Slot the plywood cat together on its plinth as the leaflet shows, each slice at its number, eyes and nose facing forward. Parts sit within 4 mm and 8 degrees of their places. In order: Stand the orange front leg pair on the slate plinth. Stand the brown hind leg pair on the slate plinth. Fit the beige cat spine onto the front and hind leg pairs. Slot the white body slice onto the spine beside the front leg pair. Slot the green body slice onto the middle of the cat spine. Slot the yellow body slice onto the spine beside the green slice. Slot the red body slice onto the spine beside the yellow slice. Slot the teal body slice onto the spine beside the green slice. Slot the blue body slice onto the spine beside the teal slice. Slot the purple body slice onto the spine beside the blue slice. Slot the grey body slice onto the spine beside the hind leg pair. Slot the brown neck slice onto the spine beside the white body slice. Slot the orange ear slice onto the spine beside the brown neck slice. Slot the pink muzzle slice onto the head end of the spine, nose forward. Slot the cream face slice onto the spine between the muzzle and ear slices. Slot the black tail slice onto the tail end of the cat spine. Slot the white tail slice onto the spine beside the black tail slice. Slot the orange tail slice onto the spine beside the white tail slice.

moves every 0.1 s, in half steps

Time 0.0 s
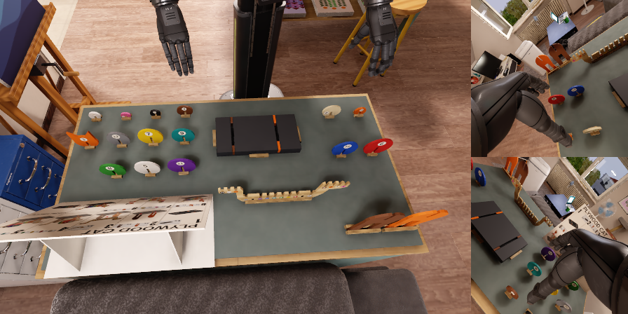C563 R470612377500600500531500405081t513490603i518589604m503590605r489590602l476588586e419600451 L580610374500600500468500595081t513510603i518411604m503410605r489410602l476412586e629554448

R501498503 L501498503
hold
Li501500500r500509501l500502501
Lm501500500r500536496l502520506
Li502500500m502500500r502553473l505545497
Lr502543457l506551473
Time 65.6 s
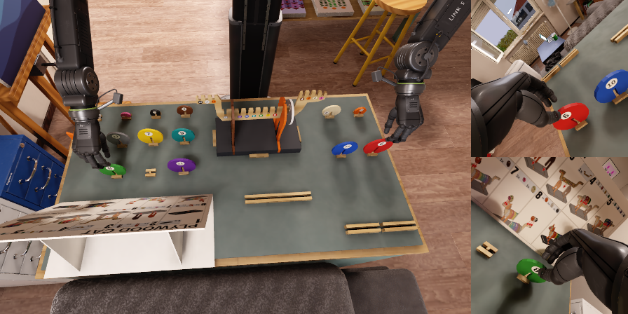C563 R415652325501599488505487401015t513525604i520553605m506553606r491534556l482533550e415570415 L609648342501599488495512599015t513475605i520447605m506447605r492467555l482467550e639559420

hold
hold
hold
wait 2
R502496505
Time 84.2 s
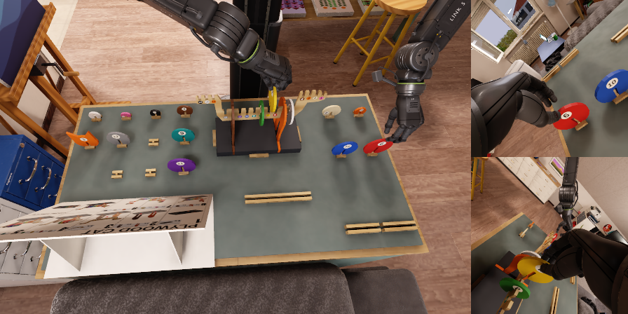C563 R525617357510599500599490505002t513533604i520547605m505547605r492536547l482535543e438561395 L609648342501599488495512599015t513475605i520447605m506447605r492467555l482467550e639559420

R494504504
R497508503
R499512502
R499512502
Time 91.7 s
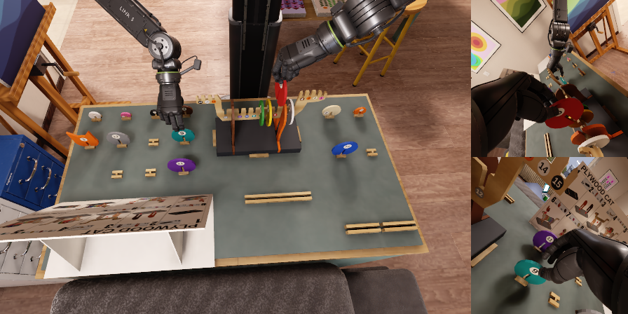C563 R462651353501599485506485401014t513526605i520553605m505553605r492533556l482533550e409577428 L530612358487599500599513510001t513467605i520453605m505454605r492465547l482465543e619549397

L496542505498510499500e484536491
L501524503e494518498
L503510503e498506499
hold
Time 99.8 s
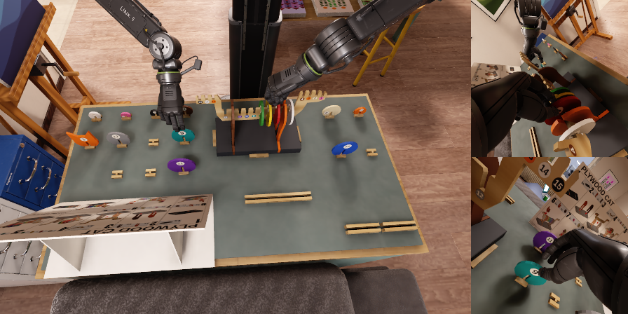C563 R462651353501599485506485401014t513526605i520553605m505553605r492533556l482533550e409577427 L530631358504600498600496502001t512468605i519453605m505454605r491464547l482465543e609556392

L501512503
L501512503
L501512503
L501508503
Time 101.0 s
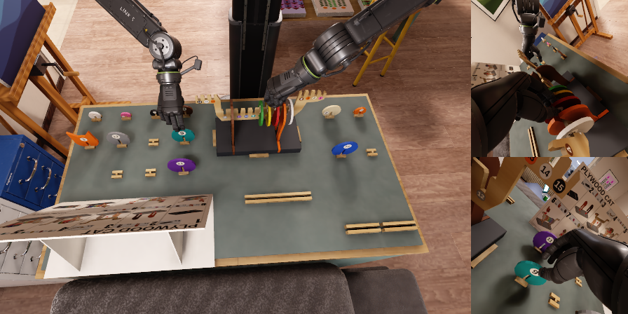C563 R462651353501599485506485401014t513526605i520553605m505553605r492533556l482533550e409577427 L530632357504600498600496502001t512468605i520453605m506454605r491464547l482465543e609558392

R501518498500502500500t500504500i500497500m500498500 L501498503t500499500i500501500m500501500
R501526498t500506500i500495500m500496500 Lt500501500i500499500m500499500
R500526500t500506500i500495500 L501500503t500501500i500498500m500498500
R500518500497500501500t500506500i500494500m500496501 Lt500501500i500498500m500497500
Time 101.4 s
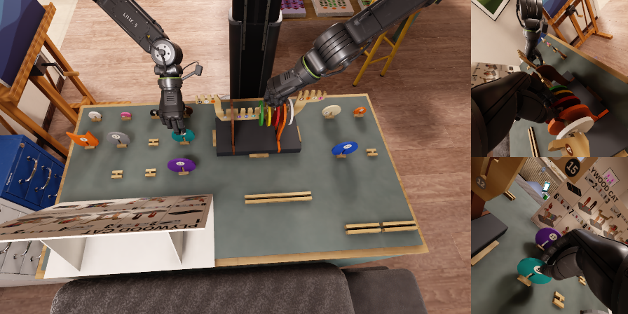C563 R462656352501599485505485401005t513531605i520548606m505549605r492533556l482533550e411579427 L530632357504600498600496502005t512470605i520452605m506453605r491464547l482465543e609558392

R502510501t500506500i500494500m500496501 L501496503t500502500i500497500m500496500
R501504503t500501500i500500499m500495500 L501486503t500505499i500496500m500493500r500501502l500500501
R501502503t500506498i499496498m500498498 L501474503t500503499i500499500m500495500r500501504l500500502
Rt501511496i499494498m500497498r500501498l500500499 L501464503498496499500t500504499i500498500m500496500r500501503l500501502
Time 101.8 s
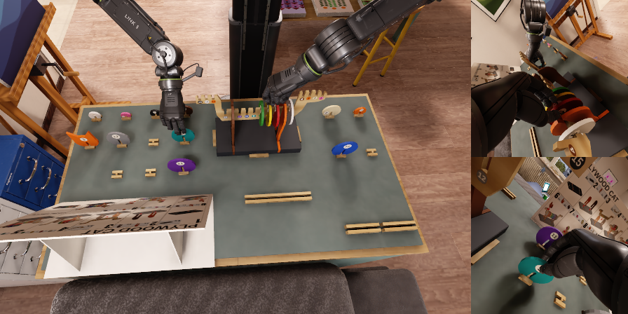C563 R462657352501599484505484401003t512532605i520547606m505548606r492533556l482533550e411580427 L530630358504600498600496502012t512473604i520449605m506447605r491465550l481465544e609557392

R502498501t502517494i499492498m499495497r500500497l500500498 L504460501497488501500t500502500m500499500r501502503l501502504
R501486503t502516494i498491497m499493497l501500498 L511454500499478502500r501502503l500501503
R501472503500496500500r500500498l501500498 L518448498499470504500r500501503l500500503
R501454503500488500500r500500498l501500498e493488501 L533446492499462504500l500500502e534450518
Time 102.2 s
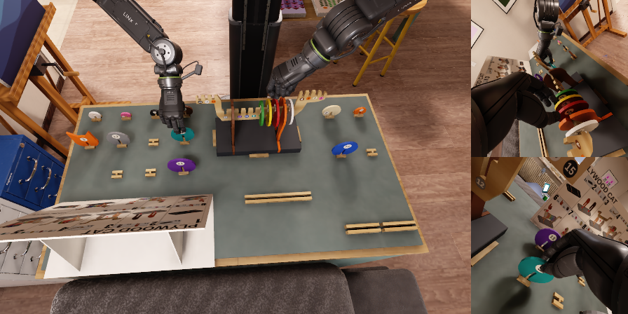C563 R462654352501599484507484402001t512533605i520547606m505548606r492534553l483533547e410579427 L532621357503600497599497517015t512475604i520447605m506447605r492467553l481467548e613551394

R501442503500480500500r500500498l500500498e478456502 L548452489497458503500r500499503l501500502
R501424503500470500500 L562464486497456503500r500500502
R499408502500464500500r500500498l500500498 L569476484497454503500
R500398500500458500500 L572494481497454503500
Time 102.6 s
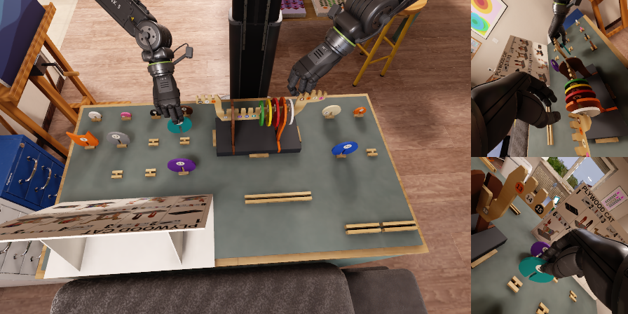C563 R462640352504599485525484404001t512533605i520547606m505548606r492533550l482533545e406570428 L543615354502600496590500543015t512475604i520447605m506447605r492467555l482467550e621543399

R500394500500456500500r500500498l500501498 L570508481496454505500
R500392500500456500500 L568524482496456505500
R501390503501456498500 L562536484497456503500
R506390502501454498500r500501499l500501499e491422501 L560544485497454503500
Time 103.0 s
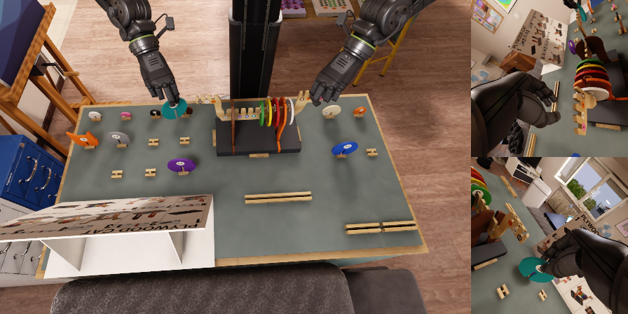C563 R462621352508599486550484415001t512533605i520547606m505548606r492533549l482534544e401556431 L554620350501600494574503567015t512475604i520447605m506447605r492467555l482467550e629547405

R513392501501454498500e494432500 L558546484497454503500
R527396502500454500500e504448491 L557548486497454503500
R548404504500454500500e511464478 L555550487496454505500
R571424507500454500500r499501499l500501500 L553552487496454505500
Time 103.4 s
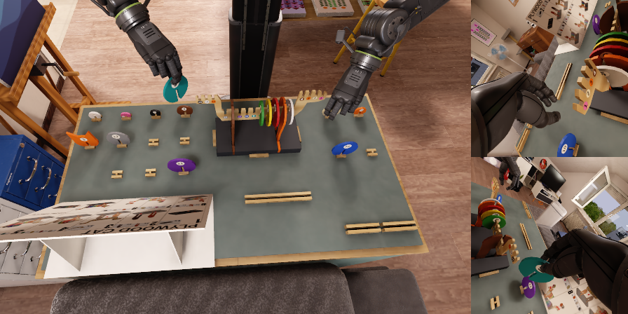C563 R468603352511599489572484432001t512533605i520547606m505548606r492534548l482535543e401546430 L564629347501600493552506585015t512475604i520447605m506447605r492467555l482467550e632555410

R587446509501454498500 L553554487497454503500
R600472509501456498500 L553554487495454502500
R606490510501456498500 L551554486495454502500
R608506511500456500500 L551552486495456502500
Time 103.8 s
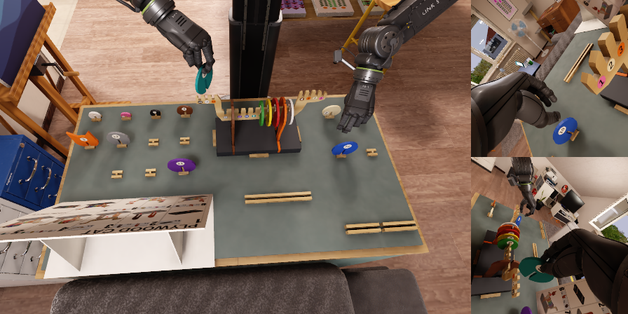C563 R486598354514599493588484455001t512533605i520547606m505548606r491535547l482535543e407545420 L574639344501600491525509596015t512475604i520447605m506447605r492467555l482467550e633563413

R606516510500456500500e557516426 L550552488497456503500
R601528510500456500500e563524428 L545548490497460503500e493522501
R597538511501456498500e568534432 L540542492497464503500e489526500
R589552509499456497500e569548441 L531532493497472503500
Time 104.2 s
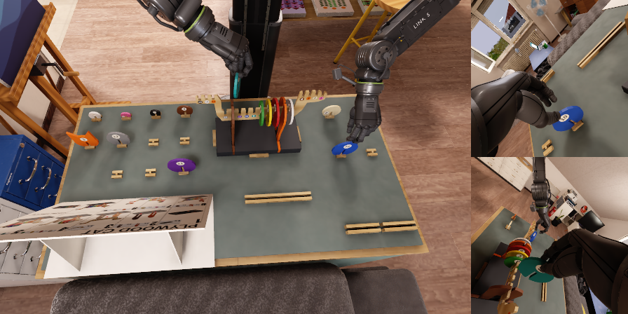C563 R504604355515599498597484481001t512533605i520547606m505548606r491535547l482535543e418549407 L582648342501599489501511599015t512475604i520447605m506447605r492467555l482467550e632569413

R578560510499458497500e571550446 L521522496497480501500
R559562508498464499500e560554462
R540558507500470500500e549550474
R520546504500480500500e534540485
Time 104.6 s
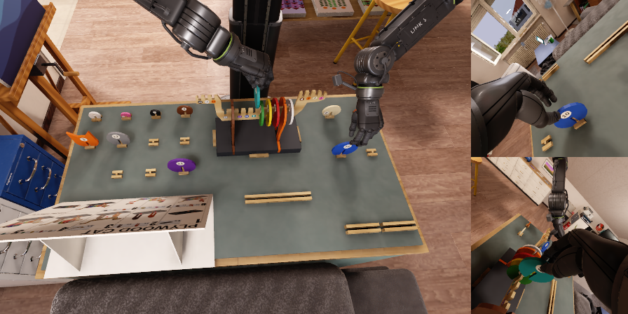C563 R515615356516599501599484503001t512533605i520547606m505548606r491535547l482535543e429558400 L584650341502599489495512599015t512475604i520447605m506447605r492467555l482467550e631571414

R507536503e520526493 L499498504
R499520502498496499500e510516497
Re505506498
hold
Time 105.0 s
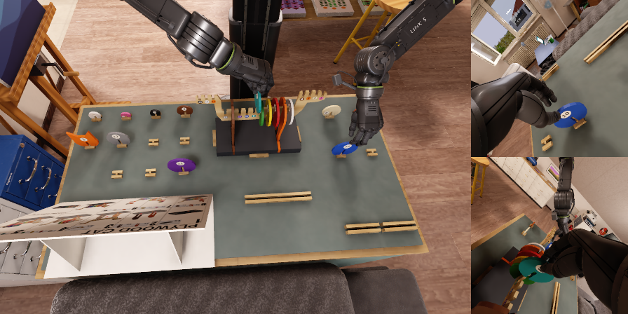C563 R515619356516599501598484506001t512533605i520547606m505548606r491535547l482535543e431561399 L584650341502599489495512599015t512475604i520447605m506447605r492467555l482467550e631571414

hold
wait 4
R497498503
hold
hold
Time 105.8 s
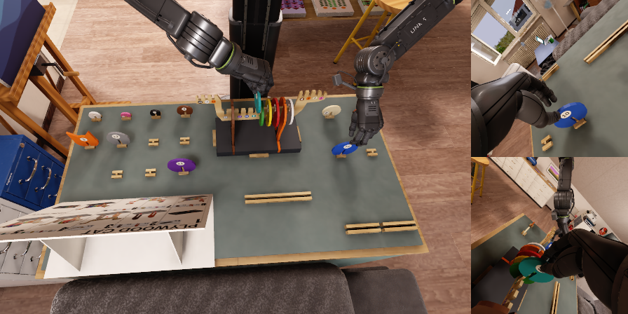C563 R515619356516599501598484506001t512533605i520547606m505548606r491535547l482535543e431561399 L584650341502599489495512599015t512475604i520447605m506447605r492467555l482467550e631571414

hold
hold
R498500506501504503500t503515494i498490496r500501499
R495502507502506505500
R495506507
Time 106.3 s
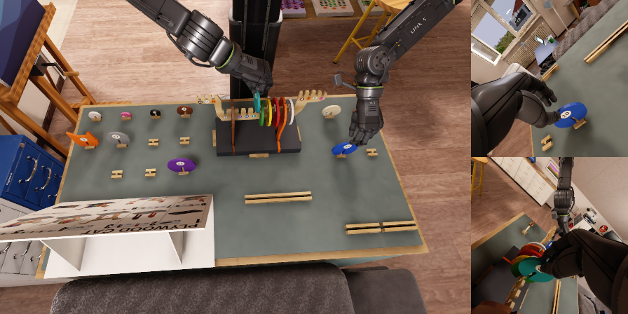C563 R515619357515599502599485504001t512533605i520546606m505548606r491536547l482535543e431560399 L584650341502599489495512599015t512475604i520447605m506447605r492467555l482467550e631571414

R496510505
R499510504
R499512504
R499512502
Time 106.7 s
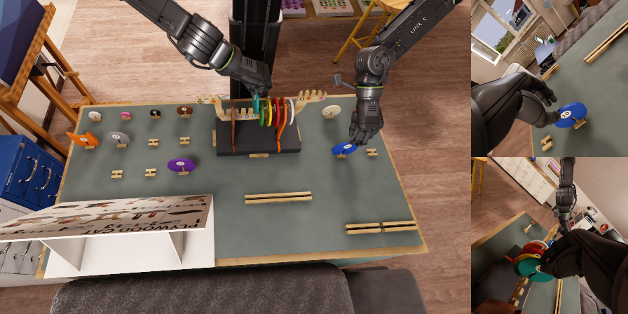C563 R514621357514599502599486503001t512533605i520546606m505547606r491536547l482535543e431561399 L584650341502599489495512599015t512475604i520447605m506447605r492467555l482467550e631571414

R499512502
R499510502
R499512504
R499512504
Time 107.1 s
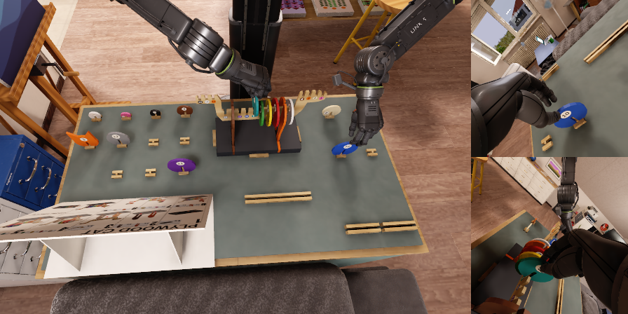C563 R514624357514599502599486503001t512533605i520546606m505547606r491536547l482535543e431563399 L584650341502599489495512599015t512475604i520447605m506447605r492467555l482467550e631571414

R499512504
R499512502
R499512502
R499512502
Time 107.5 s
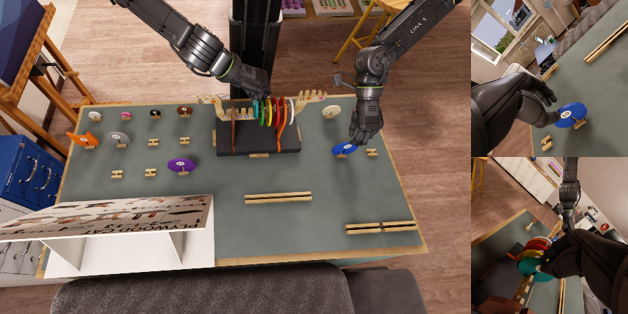C563 R514626357514599502599486503001t512533605i520546606m505547606r491536547l482535543e432564399 L584650341502599489495512599015t512475604i520447605m506447605r492467555l482467550e631571414

R499512502
R499512504
R499512504
R499512504
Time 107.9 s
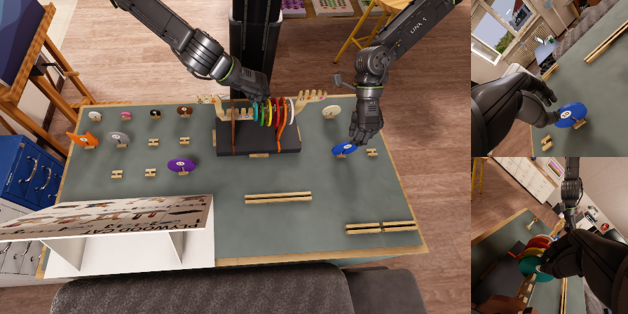C563 R514628357514599502599486503001t512533605i520546606m505547606r491536547l482535543e432566399 L584650341502599489495512599015t512475604i520447605m506447605r492467555l482467550e631571414

R499512502
R499512502
R499512502
R499512504
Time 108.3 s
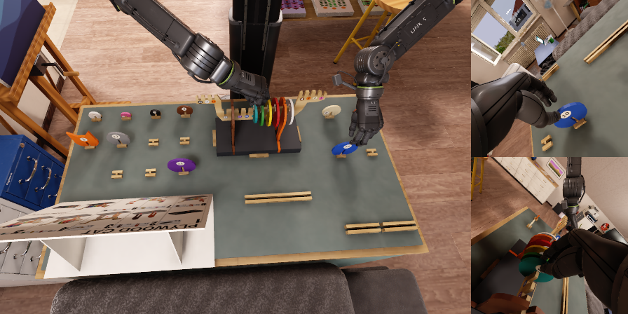C563 R514631357514599502599486503001t512533605i520546606m505547606r491536547l482535543e433567400 L584650341502599489495512599015t512475604i520447605m506447605r492467555l482467550e631571414

R499512504
R499512504
R499510502t504515494
R499506502
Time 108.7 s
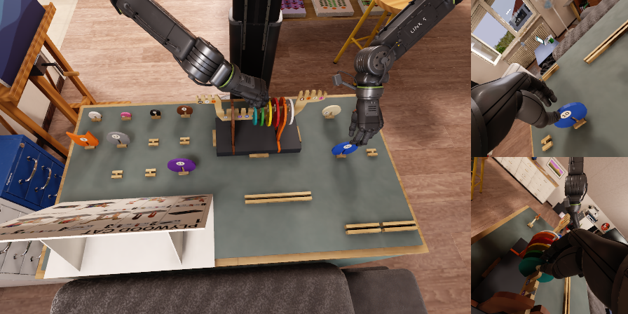C563 R514633357514599502599486503001t513533605i520546606m505547605r491536547l482535543e433569400 L584650341502599489495512599015t512475604i520447605m506447605r492467555l482467550e631571414

hold
hold
R499500504
hold
hold
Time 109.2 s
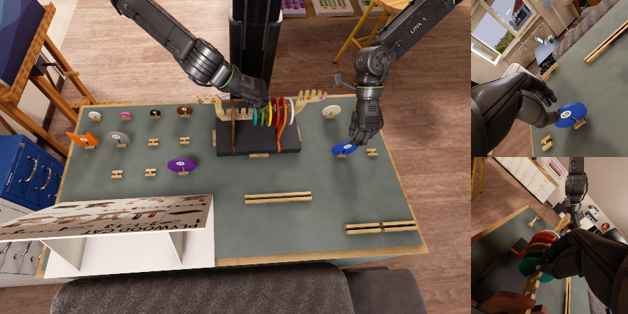C563 R514634357514599502599486503001t513533605i520546606m505547605r491536547l482535543e433569400 L584650341502599489495512599015t512475604i520447605m506447605r492467555l482467550e631571414

hold
Rt502508497i498495498m500497498 L498510499499498502500
R497498503t500501500i500499500m500499500 L498520499t501497500i500502500m500502500
Rt500499500i500501500m500501500 L498528499t501495500i500504500m500505500
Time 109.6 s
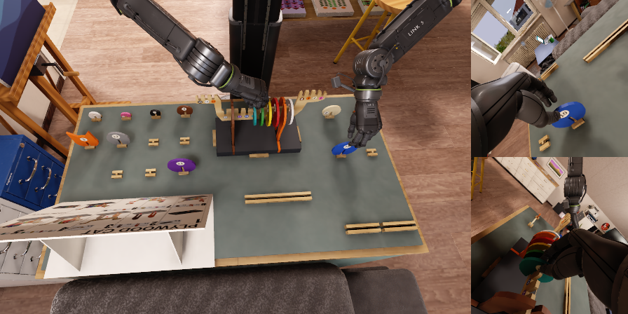C563 R514634357514599502599486503004t512531605i520547606m505547605r491536547l482535543e433569400 L584652341501599488494512599013t512474604i520448605m506448605r492467555l482467550e631573414

R497496503t500499500i500502500m500502500 L499526502i500504500
R497496501t500499500i500502500m500503500 L497520501t500496500i500505500m500505500
R497492501t500498500i500503500m500503500e501492496 Lt500496500i500505500m500505500
R499484502t500496499i500505499m500504500r500499503l500498502e500486496 L499504502t500496500i500505500m500505500
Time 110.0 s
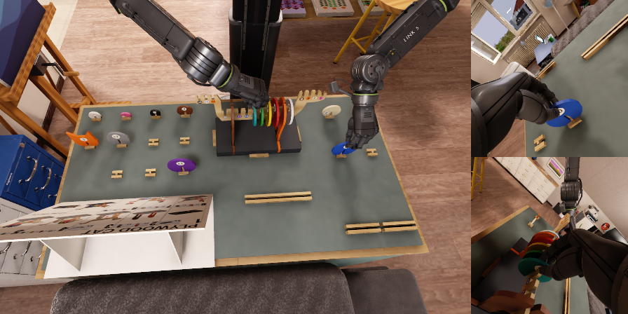C563 R514633357514599502599486503008t512529605i520549606m505551605r491536547l482535543e433569400 L584656340501599488494512599004t513470605i520453606m506453606r492467555l482467550e629575413

R499474504t500499500i500501500m500501500 Lt500499500i500502500m500501500
R499466502500506500500t500497500i500503500m500502500l501498503 Lt500494498i499502499m499502499
R496462500503510499500r500499505l501499504 L499496504t501488495i498504497m499504497r500500498l500500498
R485458494503520497500 L499486504t502486494i498506497m499506496
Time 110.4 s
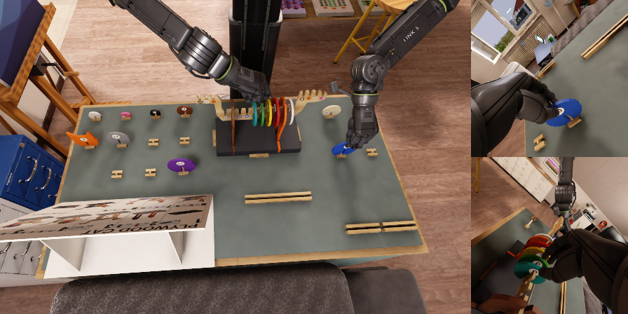C563 R513627357514599502599486499014t512526605i520553606m505553605r492534552l482533547e431565400 L584656341501599488494512599002t513468604i520454605m505454605r492467554l482467549e629575413

R474458490503528497500r500500503l500500503 L497472503500502500500t502487495r500500497
R458462481505536498500r500500502 L490458503500510500500i499507498m500506497l501500498
R448470475506540496500 L481444505500520500500t501488496r500500498e513464499
R440476467506544496500l500500501 L466430510500530500500r500500498l501500498e516454498
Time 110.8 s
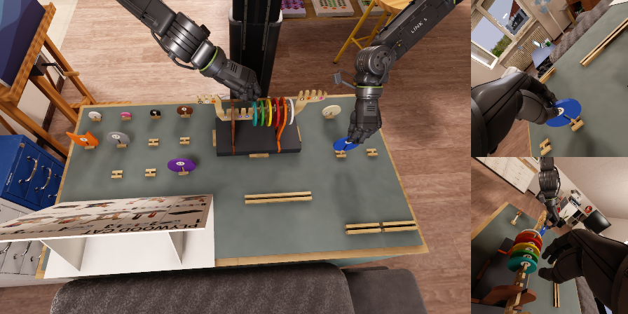C563 R507621353516599502597484480015t512526605i520553606m505553605r492534554l482533549e425560403 L583650341500599488499512599001t513468604i520454605m505454605r492467552l483467547e632571414

R438484467506544496500r500500501 L452420511500536500500
R436488466505544498500e470474520 L440416515500542500500r500500498l500500498
R438494467505544498500e476476516 L434416515499544502500
R442510468505544498500e485484511 L431416518499544502500
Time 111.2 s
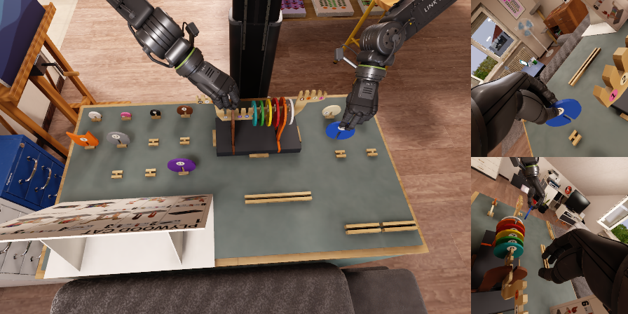C563 R495619346519598500585484450015t512526605i520553606m505553605r492534555l482533550e419555407 L571633343497599488527512596001t513468604i520454605m506454605r492467550l482467544e634563413

R445526472506544496500e491494507 L429416517500544500500t501487495r500499498l500499499
R446538472506544496500 L429418517500544500500
R448544473506544496500 L427418516502544501500
R450546474505544498500 L426418518502544501500
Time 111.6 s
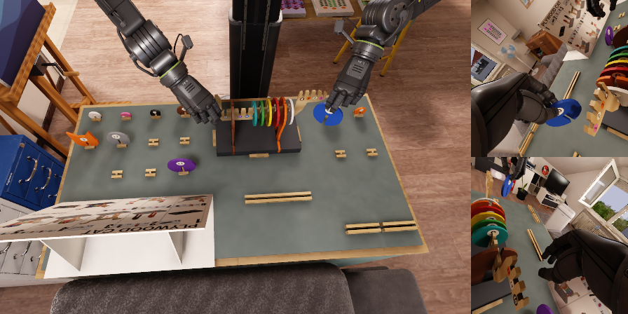C563 R485626340522598499568484428015t512526605i520553606m505553605r492534555l482533550e417554408 L558618346494599490552512585001t512468604i520454605m506454605r492466548l482466544e633554410

R452546474505544498500 L426418518500546500500
R452544474505544498500e514494486 L425422520500544500500r500499499l500499499
R454544475505544498500e504524500 L424424519499544502500
R454546475505544498500 L416432521501544503500
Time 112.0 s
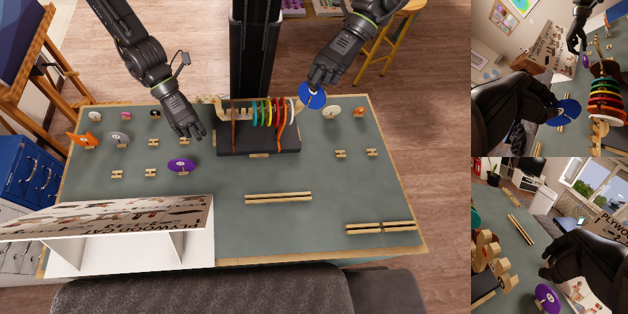C563 R477635335522597497546487412015t512526605i520553606m505553605r492534555l482533550e419554407 L544604349491599492573512567001t512468604i520454605m506454605r492465547l482465543e628545405

R452546474505544498500 L412440521502544501500e449456460
R450546474503546497500 L405460522502544501500r499499500e439472454
R450546474503546497500 L400480525500544500500e431492451
R453542477503542497500 L400508525499544502500e430514453
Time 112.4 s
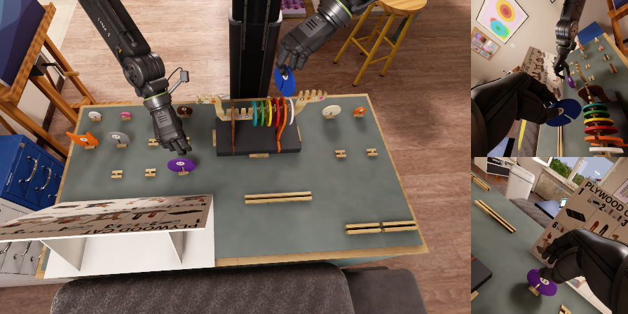C563 R468643330523597494520489403015t512526605i520553606m505553605r492534555l482533550e418565410 L527598352490599495589511544001t512468604i520454605m506454605r491465547l482465543e619539397

R461536480503536497500 L405532522499544502500
R472526484503526499500 L419556519499544502500
R480516490503520499500 L434570519500542500500
R491508496 L455572515499536502500
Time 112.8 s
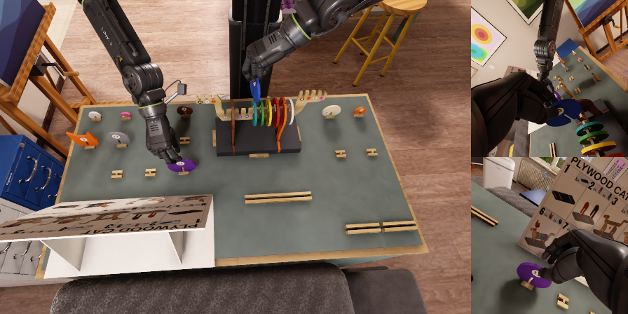C563 R463648327523597492504491400015t512526605i520553606m505553605r492534555l482533550e419572411 L512608355489599498598511519001t512468604i520454605m506454605r491465547l482465543e606547390

L472564510499530502500
L488552508499520502500
L496538505
L501522503
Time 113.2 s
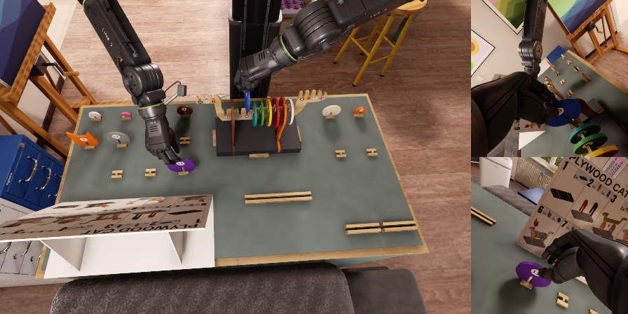C563 R463649326523597492503491400015t512526605i520553606m505553605r492534555l482533550e419573412 L509617356488599500599512508001t512468604i520454605m506454605r491465547l482465543e602557389

hold
hold
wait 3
R506498502 L503498503
hold
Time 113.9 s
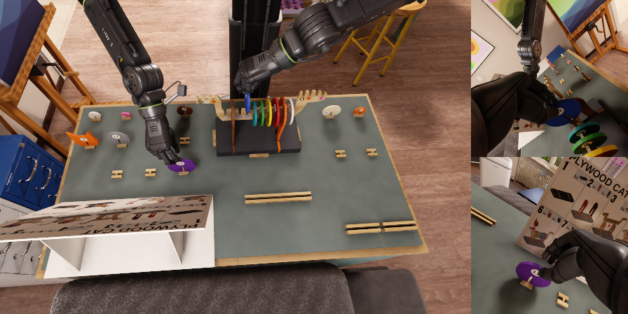C563 R463648326523597492503491400015t512526605i520553606m505553605r492534555l482533550e419573412 L509618356488599500599512508001t512468604i520454605m506454605r491465547l482465543e602558389

R506498502 L503498503
hold
hold
hold
L501498503501502498500
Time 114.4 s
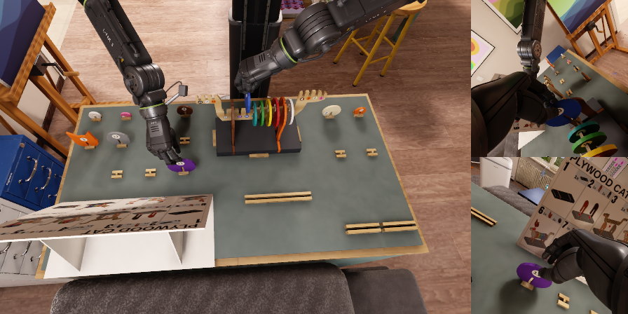C563 R463648326523597492503491400015t512526605i520553606m505553605r492534555l482533550e420573411 L509618356488599500599512508001t512468604i520454605m506454605r491465547l482465543e602558389

L501500503501502496500
L501504503
L501508503501500498500e491498496
L502510501
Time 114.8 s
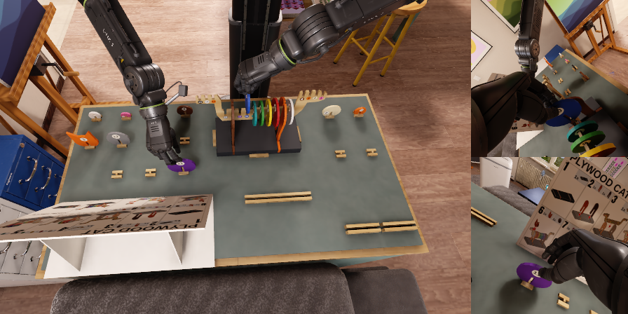C563 R463649326523597492503491400015t512526605i520553606m505553605r492534555l482533550e420573411 L509619356490599501599510507001t512468604i520454605m506454605r491465547l482465543e601558389

L504510501
L503512503
L503512503
L501512503
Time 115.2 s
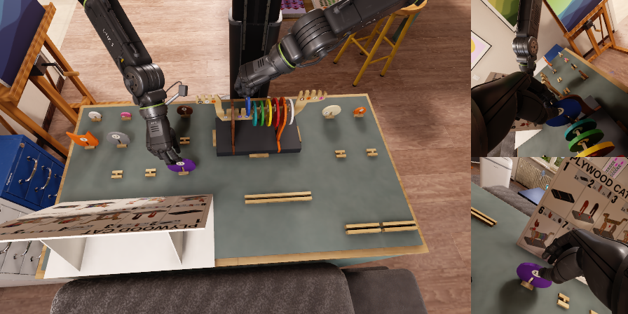C563 R463648326523597492503491400015t512526605i520553606m505553605r492534555l482533550e420573411 L510621356490599501599510507001t512468604i520454605m506454605r491465547l482465543e600558389

L501512503
L501512503
L501512503
L501512503t502488496i498508497m499506498r500499500
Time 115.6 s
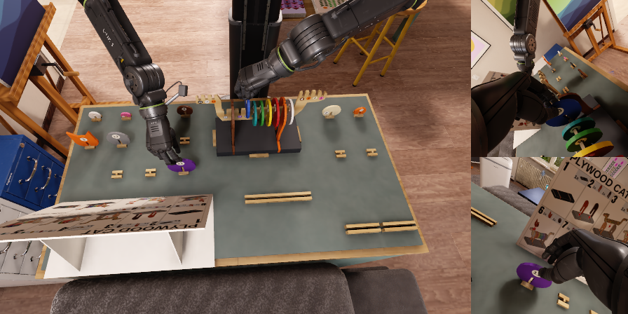C563 R463648326523597492503491400015t512526605i520553606m505553605r492534555l482533550e420573411 L509624356490599501599510507001t512468604i520454605m506454605r491465547l482465543e600560389

L501512503
L503512503
L503512503
L501512503
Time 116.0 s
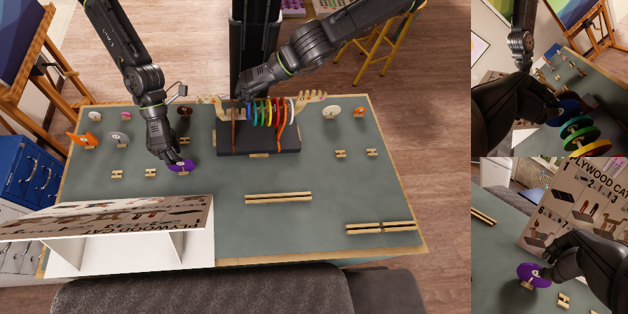C563 R463648326523597492503491400015t512526605i520553606m505553605r492534555l482533550e420573411 L510627356490599500599510507001t512469604i519455605m505455605r491464547l482465543e600562389

L500512504
L500512504
L501512503
L501510503
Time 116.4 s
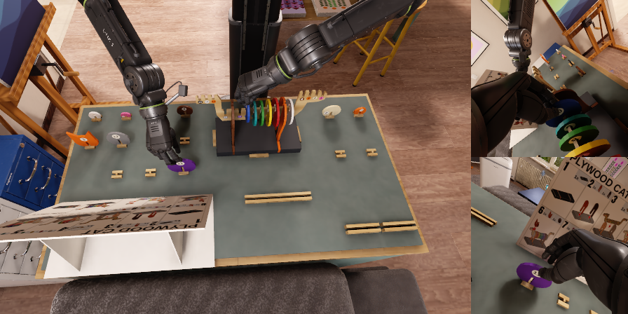C563 R463648326523597492503491400015t512526605i520553606m505553605r492534555l482533550e420573411 L509629356490599501599510507001t512469604i519455605m505455605r491464547l482465543e599563389

L501510503
L503512503
L503512503
L501512503
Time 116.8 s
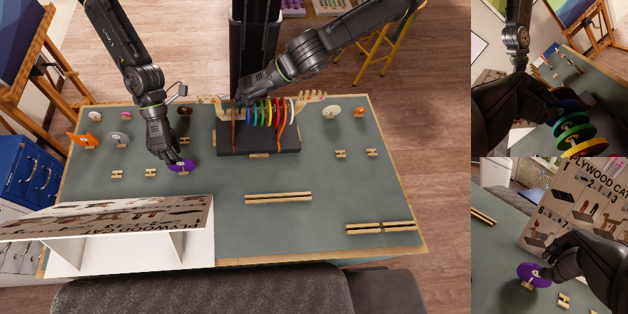C563 R463648326523597492503491400015t512526605i520553606m505553605r492534555l482533550e420573411 L510631356490599501599510507001t512469604i519455605m505455605r491464547l482465543e599565389

L501512503
L501512503
L501512503
L501508503
